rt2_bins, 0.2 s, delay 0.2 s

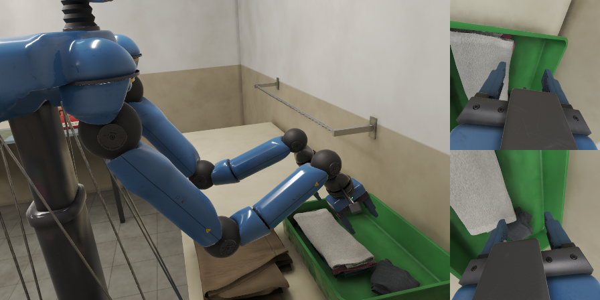R 682 -149 158, 52 0 -86, 86 0 52, 68. L 682 43 159, 52 0 -86, 86 0 52, 68. Base. Camera 173 -845 702, 18 92 -36, 97 -22 -7

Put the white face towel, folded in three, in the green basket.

0 118 128 146 129 112 128 0 118 128 147 128 112 130 0 128 128 128
